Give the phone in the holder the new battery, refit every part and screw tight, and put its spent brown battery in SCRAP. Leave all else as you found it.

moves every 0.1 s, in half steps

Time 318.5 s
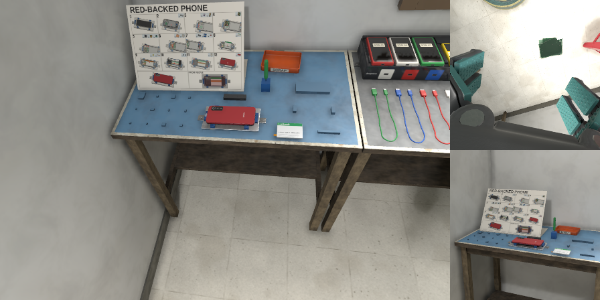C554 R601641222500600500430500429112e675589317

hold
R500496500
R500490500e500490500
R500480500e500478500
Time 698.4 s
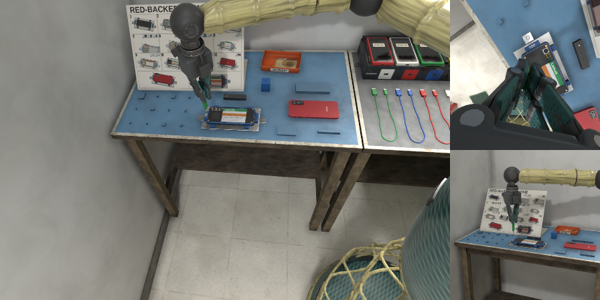C554 R469656414500600500580500560006e585604444

hold
R500510500
R500522500
R500528500
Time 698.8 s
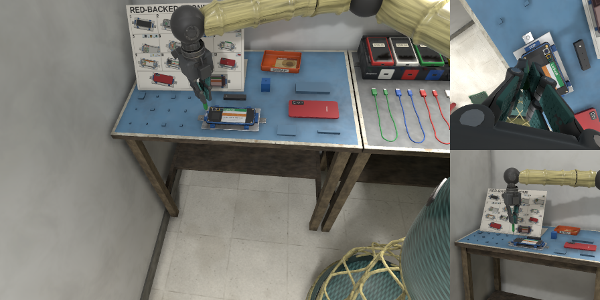C554 R469658414501600500580500560006e585604444

R500524500500506500500
R500516498500540500500
R500518500500580500500
R500518500498598500500
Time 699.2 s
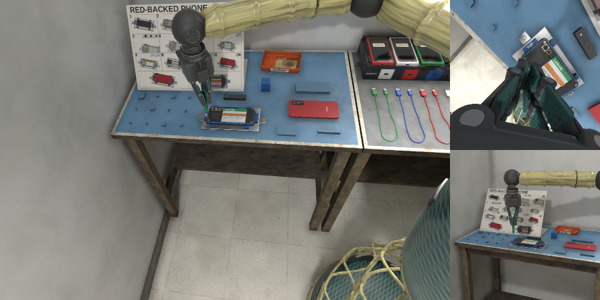C554 R469659414500600500594500534006e585605444

R500518500498602500500
R500518500500604500500e498512498
R498518500500604498500e498516498
R498508500500584498500
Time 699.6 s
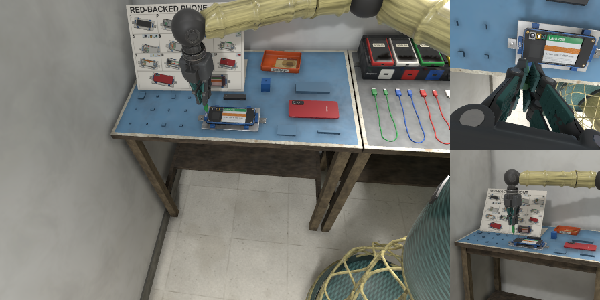C554 R469659414501600500592499461006e585605443

R500488500500544500500
R500476500
R500476498
hold
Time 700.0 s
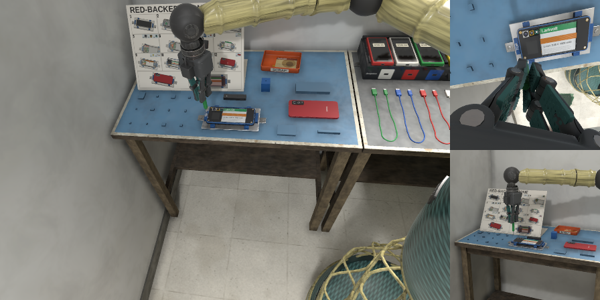C554 R469657414501600500583499444006e585603444

R500500500
hold
hold
R500498498500460500500
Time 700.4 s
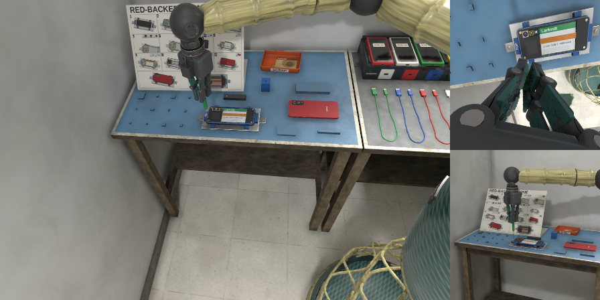C554 R469656414501600500583499444006e585603444

R500498500500418500500e500502500
R500498500500400500500
R500500500498398500500
R500500498498398500500
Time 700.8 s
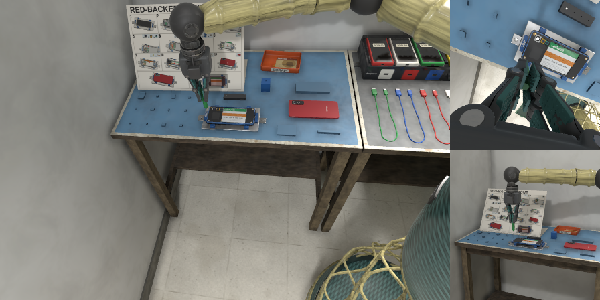C554 R469656414501600500600499507006e585603444

R500500498500398500500
R500498500500418500500
R500498500500458500500
R500500500500488500500
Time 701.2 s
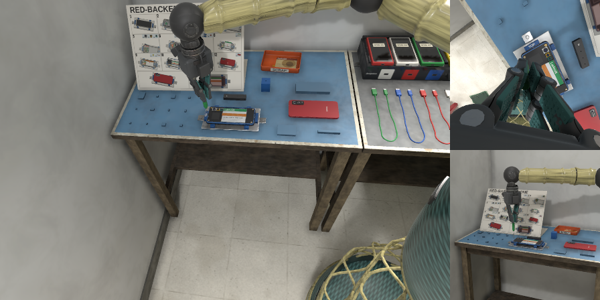C554 R469656414501600500580499559006e585601444

hold
hold
R498510500
R496520500
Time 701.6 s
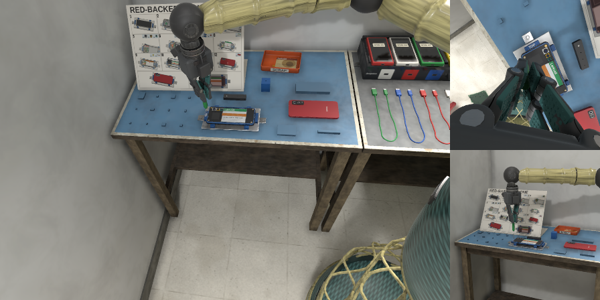C554 R469656414501600500580499560006e585602444

R498516500
hold
hold
Re502514500
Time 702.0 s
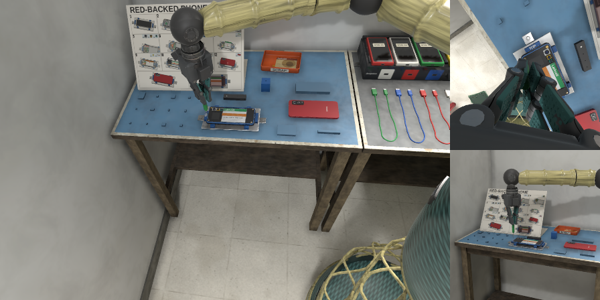C554 R468659414501600500580499560006e585602443

hold
hold
R500500498
R500502496
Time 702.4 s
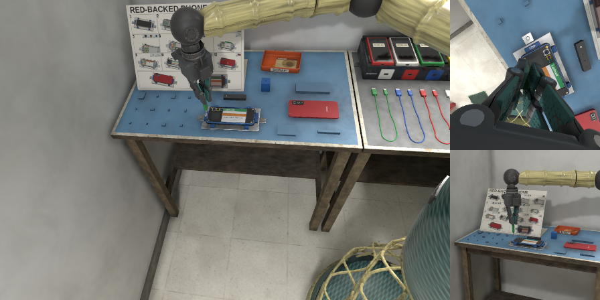C554 R468659415501600500580499560006e585604443

R500508498
R500514500
R500510500
hold
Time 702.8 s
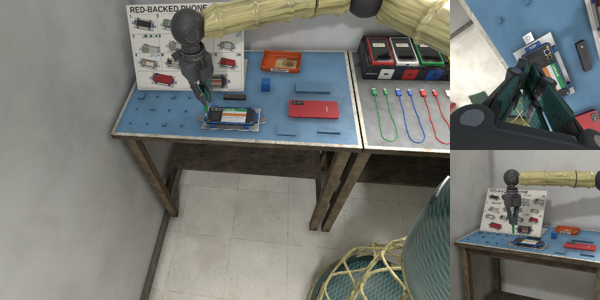C554 R468659414501600500580500560006e585605443

hold
R500514500
R500516500500506500500
R500518500500542500500
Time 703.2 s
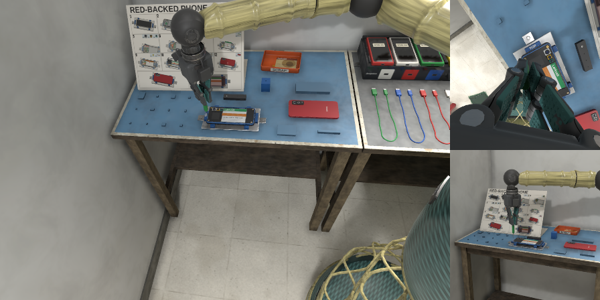C554 R469659414501600500581499559006e585605443

R500518500500580500500
R498518500500600500500e502514500
R498518500500604500500e502516500
R498518500500604500500e502514500
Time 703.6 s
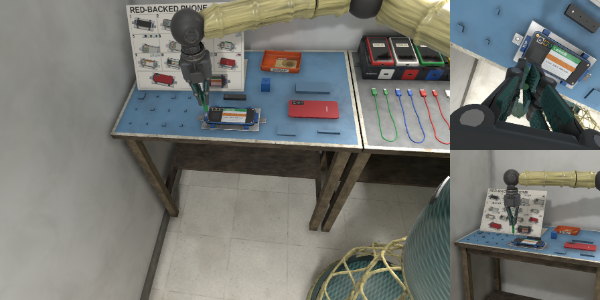C554 R468659414501600500600499497006e585605443

R500518502500604500500e500514500
R500508502500584500500
R500488502500546500500
R500476500
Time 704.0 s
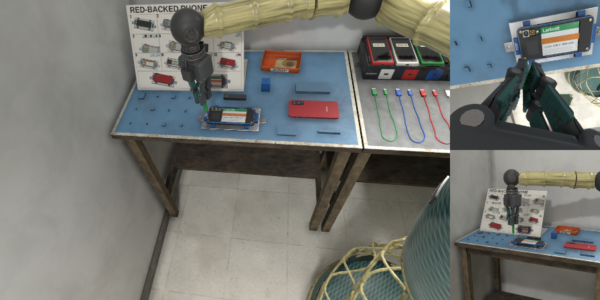C554 R468659414501600499583499444006e585605443

R500476498
hold
hold
hold
